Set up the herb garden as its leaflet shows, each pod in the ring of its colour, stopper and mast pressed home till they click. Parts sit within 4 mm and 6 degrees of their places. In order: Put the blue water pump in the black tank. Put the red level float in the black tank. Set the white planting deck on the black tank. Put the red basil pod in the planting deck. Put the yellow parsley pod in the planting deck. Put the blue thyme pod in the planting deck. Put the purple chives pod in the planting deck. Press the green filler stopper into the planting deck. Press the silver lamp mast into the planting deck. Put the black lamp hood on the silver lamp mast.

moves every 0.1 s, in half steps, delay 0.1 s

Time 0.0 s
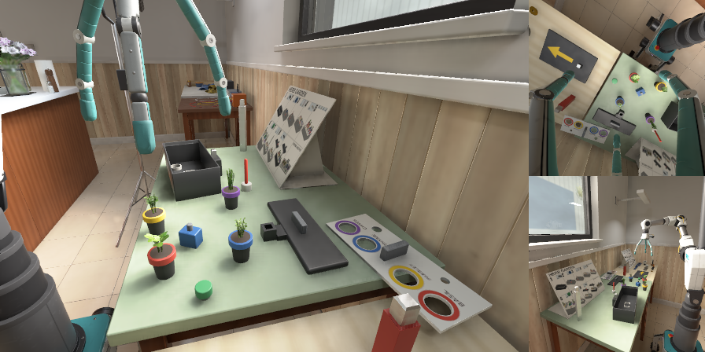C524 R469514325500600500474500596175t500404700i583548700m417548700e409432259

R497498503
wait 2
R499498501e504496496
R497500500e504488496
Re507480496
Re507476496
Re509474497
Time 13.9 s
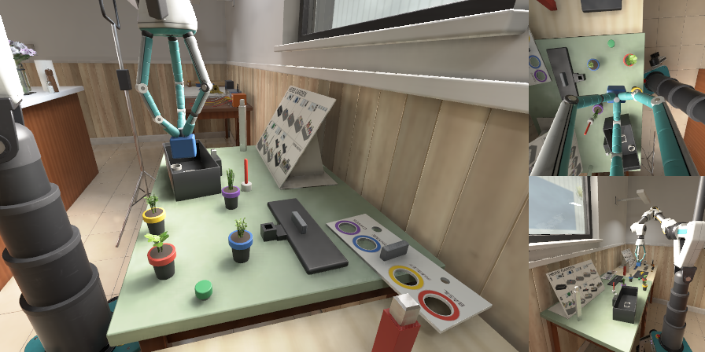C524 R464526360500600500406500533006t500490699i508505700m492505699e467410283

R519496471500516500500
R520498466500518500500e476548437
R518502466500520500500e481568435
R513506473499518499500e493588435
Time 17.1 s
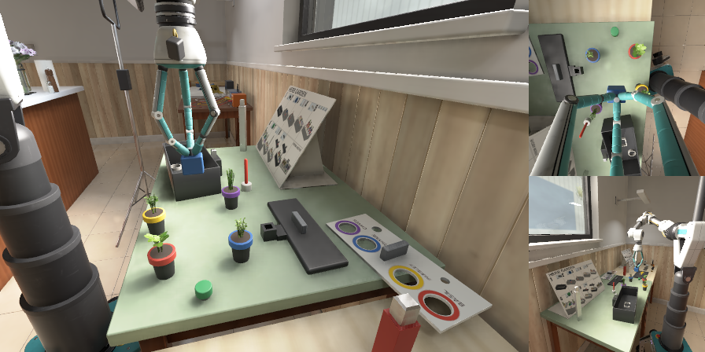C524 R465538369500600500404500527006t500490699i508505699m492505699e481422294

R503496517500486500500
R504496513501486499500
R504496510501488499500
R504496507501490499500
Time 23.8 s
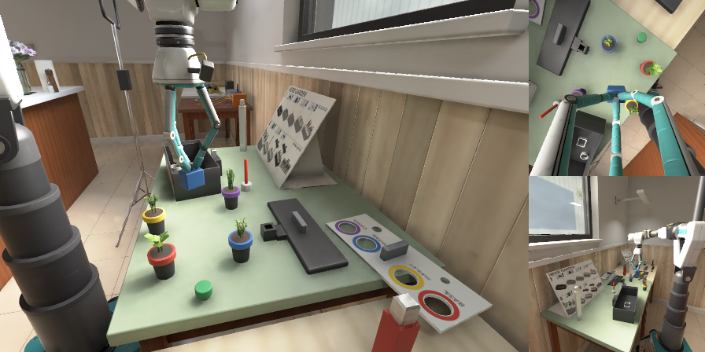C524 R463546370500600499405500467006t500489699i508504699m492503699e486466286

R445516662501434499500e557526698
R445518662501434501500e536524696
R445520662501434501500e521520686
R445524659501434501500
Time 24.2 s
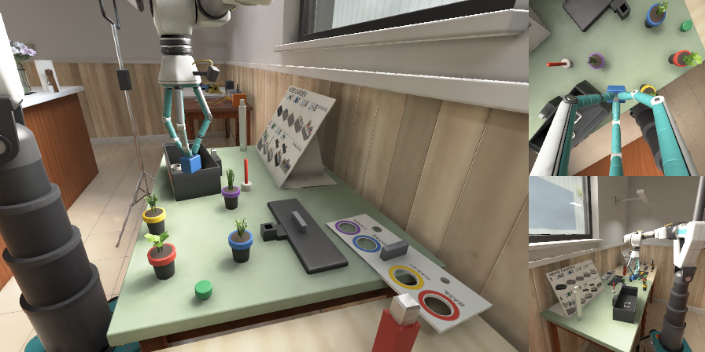C524 R455548396500600499423500436006t500489699i508504699m492503699e498471320

R445526659503434500500m525485487
R445530656503434500500
R446538652503436500500
R449544643501438499500
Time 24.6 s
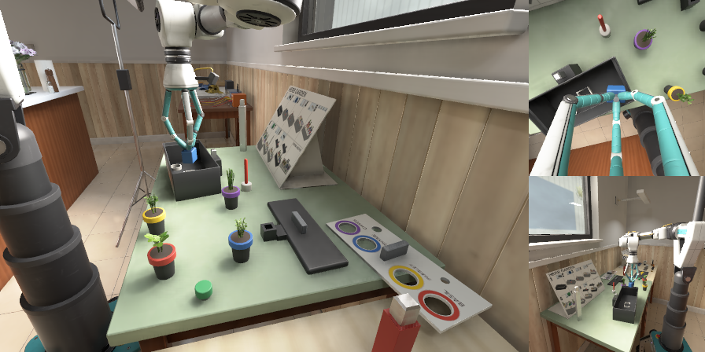C524 R446553424500600499455499411006t500489699i508504699m492504699e496476356

R457552622501448499500
R466554597503458500500
R476552565503472500500
R487544535503484500500
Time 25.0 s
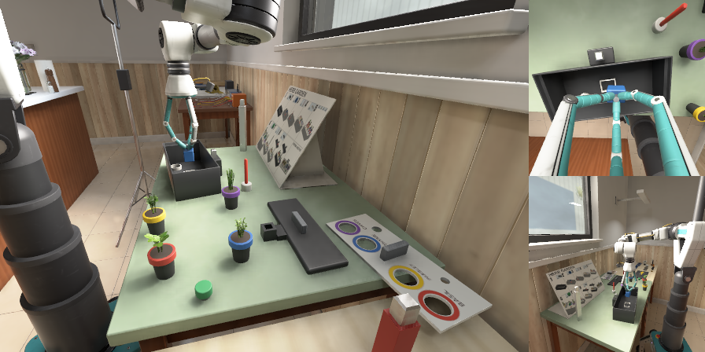C524 R440561442500600499480499402006t500489699i508504699m492504699e491479371

R493530515
hold
hold
hold
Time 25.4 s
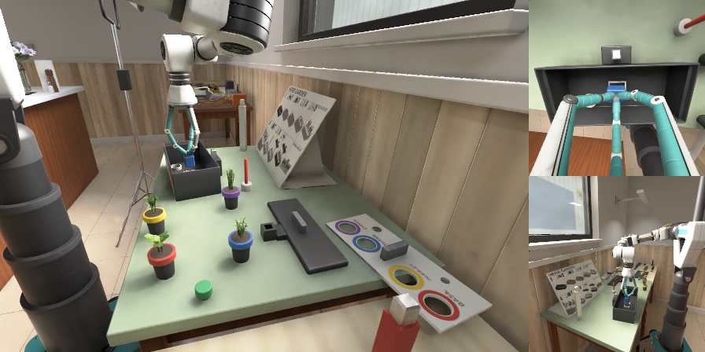C524 R439567447500600499487499401006t500489699i508504699m492504699e488482374

hold
hold
hold
R500502497500496508500
R504506493501492518500
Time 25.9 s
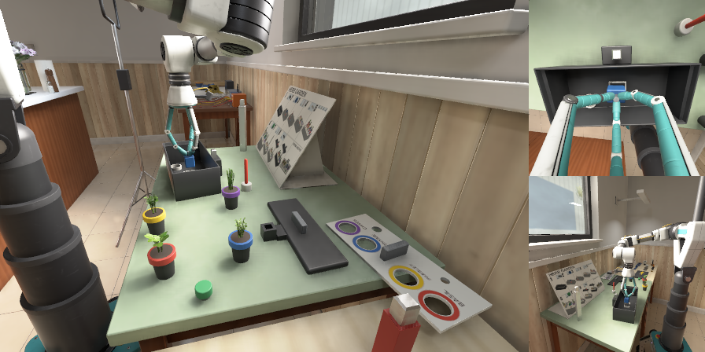C524 R439567447500600500487500401006t500489699i508504699m492504699e488482374

R510514493502492526500
R513520493505494528500
R513524496505498526500
R511522497505500523500
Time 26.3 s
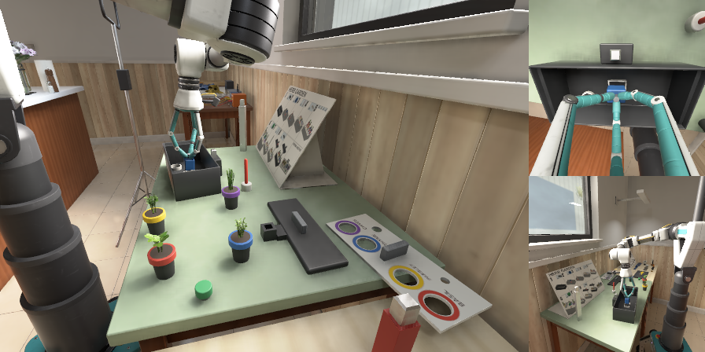C524 R440570446485599501491500400006t500489699i508504699m492504699e490487366

R507518499504500516500
R504514499
R503508497
R504504499
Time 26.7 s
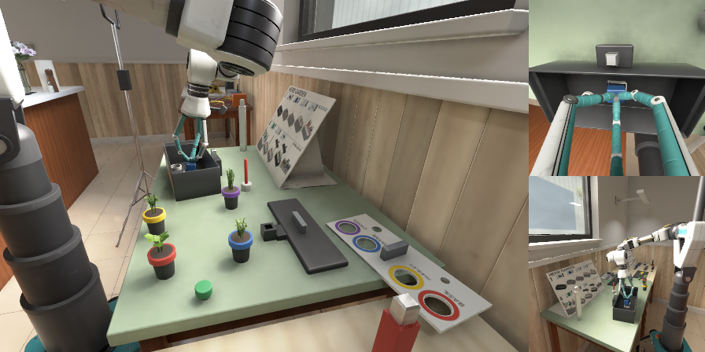C524 R441572445478598503491501400006t500489699i508504699m492504699e491490362

R501502499497500491500
R493502501497500483500
R483502503496500476500
R479504504493500473500
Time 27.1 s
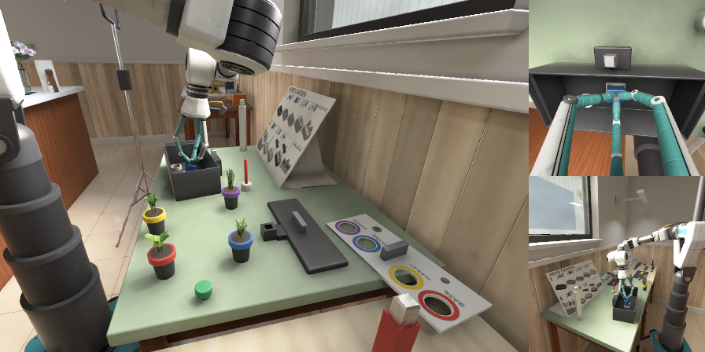C524 R441573445483599502491500400006t500489699i508504699m492504699e491490363

R479506504495500474500
R482508504495500477500
R484508504496500484500
R489506503497500489500
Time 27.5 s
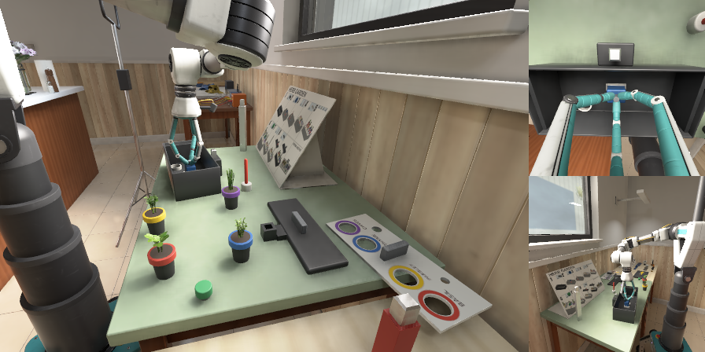C524 R439575446496600499491499400006t500489699i508504699m492504699e488487371

R491504503
hold
hold
R497498500
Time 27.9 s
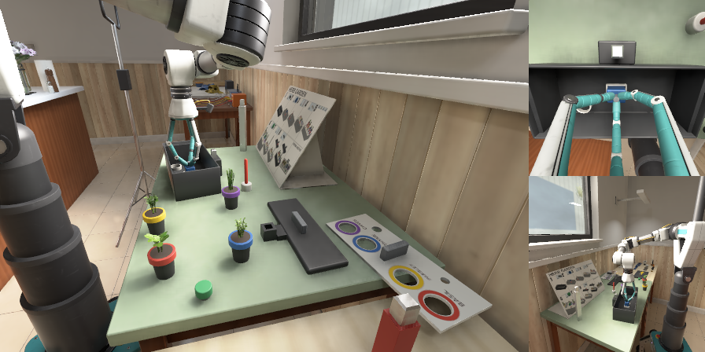C524 R439576446500600498491498400006t500489699i508504699m492504699e487487374

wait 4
R496498499
hold
hold
hold
R497496500t500515495i482487491m519488491
R497494500t500505498i494495497m506496497
Rt500499500i501500500m499500500
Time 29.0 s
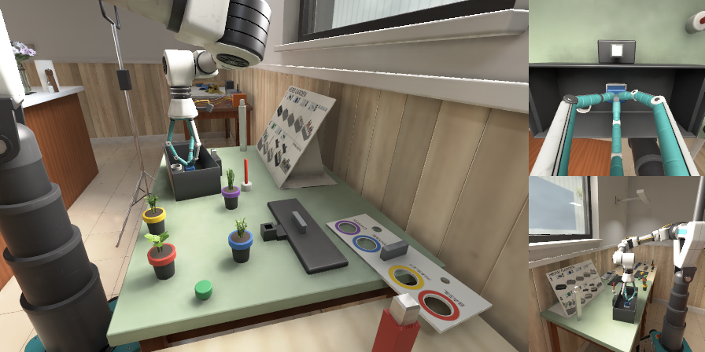C524 R438576446500600498491498400006t500489699i508504699m492504699e487487374

Rt500499500i501501500m499501500
Rt500499500i501501500m499501500
Rt500498500i501501500m499501500
Rt500495500i505503500m495503500
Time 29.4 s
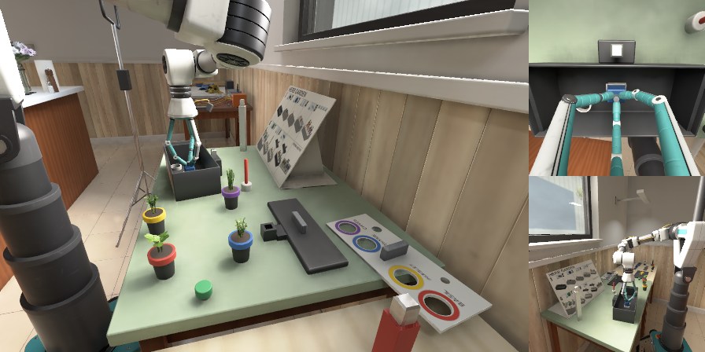C524 R438575446500600498491498400011t500487699i510505700m490505700e487487374

hold
Rt500498500
R500488500t500497500i503503500m496503500
R500470500500502500500i503502500e507478499
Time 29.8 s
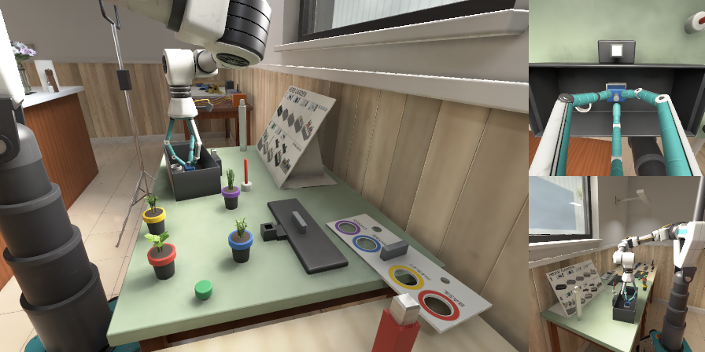C524 R438575446500600498491498400022t500482699i515508700m485508700e487487374

R510450496500510500500
R528436489500526500500
R553430477499546499500
R580432467500568497500
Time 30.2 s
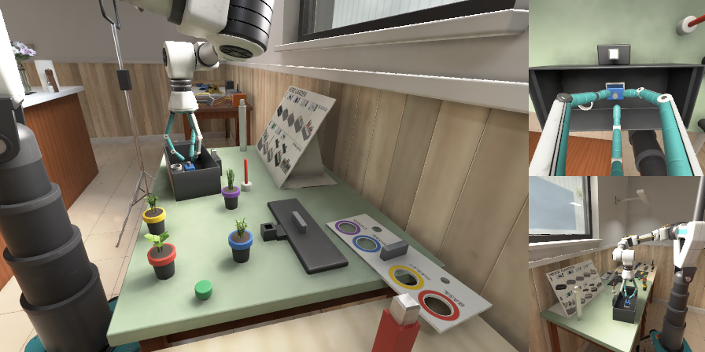C524 R440569445499600498486498401028t500479699i518510700m482510700e489483373

R598438461500584497500
R610446455500592497500
R614452454501596499500
R615460452501598499500
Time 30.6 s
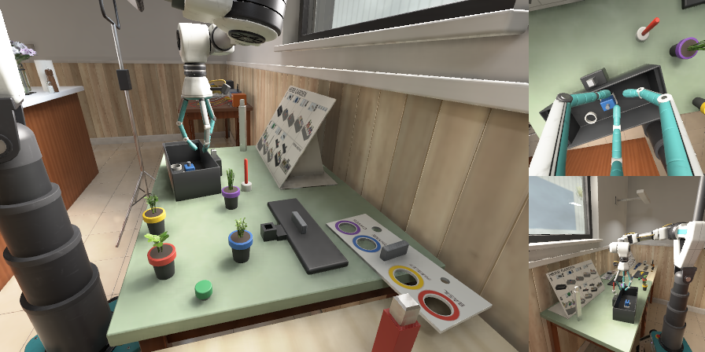C524 R454559439500600499448499415028t500479699i518510700m482510700e494478361

R611468454501596499500
R608478457499592499500
R598488461499584499500
R584498466499572499500
